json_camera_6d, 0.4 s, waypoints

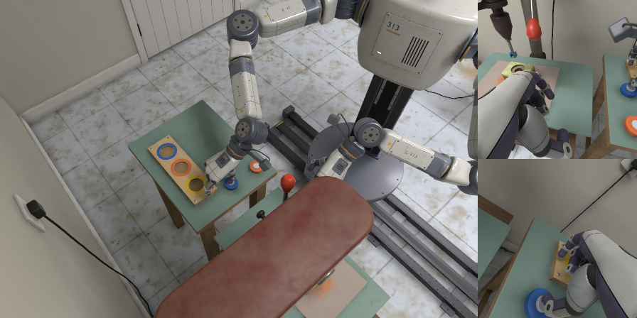R -60 88 1108, -8 57 82, -83 41 -37, 43, tips 14 7 119, 15 87 121, 6 44 74, -10 41 66, -21 39 60. L 197 58 1050, -52 28 81, 35 -79 50, 33, tips 15 -14 109, 16 -80 109, 6 -44 74, -10 -40 66, -22 -40 59. Base. Camera 1734, -3 -54 -84
{"right": {"position": [-0.060, 0.088, 1.108], "rotation": [0.544, 0.712, -0.445, -0.835, 0.406, -0.371], "gripper": 0.043, "thumb": [0.014, 0.007, 0.119], "index": [0.015, 0.087, 0.121], "middle": [0.006, 0.044, 0.074], "ring": [-0.010, 0.041, 0.066], "little": [-0.021, 0.039, 0.060]}, "left": {"position": [0.197, 0.058, 1.050], "rotation": [-0.780, -0.543, -0.312, 0.348, -0.790, 0.504], "gripper": 0.033, "thumb": [0.015, -0.014, 0.109], "index": [0.016, -0.080, 0.109], "middle": [0.006, -0.044, 0.074], "ring": [-0.010, -0.040, 0.066], "little": [-0.022, -0.040, 0.059]}, "base": [0.000, 0.000, 0.000]}

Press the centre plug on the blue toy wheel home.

{"right": {"position": [-0.060, 0.095, 1.132], "rotation": [0.538, 0.745, -0.394, -0.832, 0.394, -0.391], "gripper": 0.042, "thumb": [0.018, 0.008, 0.120], "index": [0.015, 0.087, 0.121], "middle": [0.006, 0.044, 0.074], "ring": [-0.010, 0.041, 0.066], "little": [-0.021, 0.039, 0.060]}, "left": {"position": [0.195, 0.061, 1.050], "rotation": [-0.782, -0.540, -0.311, 0.348, -0.792, 0.501], "gripper": 0.033, "thumb": [0.016, -0.014, 0.109], "index": [0.016, -0.080, 0.109], "middle": [0.006, -0.044, 0.074], "ring": [-0.010, -0.040, 0.066], "little": [-0.022, -0.040, 0.059]}, "base": [0.000, 0.000, 0.000]}
